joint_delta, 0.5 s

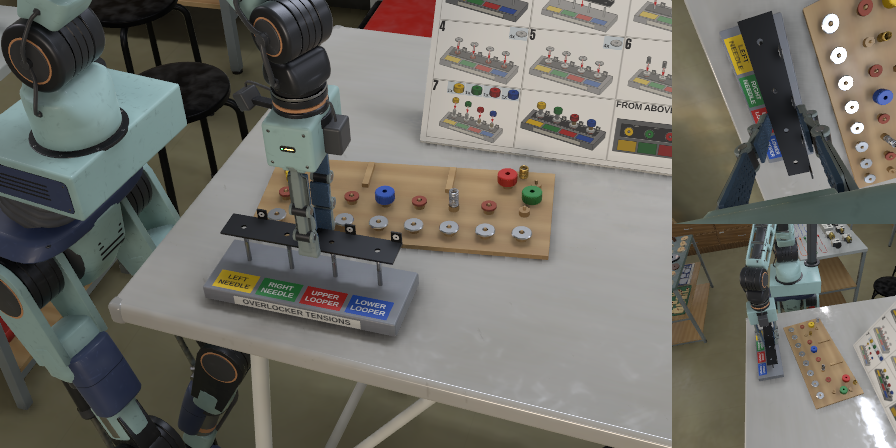R joints -2 21 -17 104 7 56 -25, 488 -91 97, 0 0 -100, -13 99 0, 39. Torso joints 396. Base. Camera 1003 -885 870, -40 66 -63, 88 46 -8

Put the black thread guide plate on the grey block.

R504514503510505476495490 B500500500
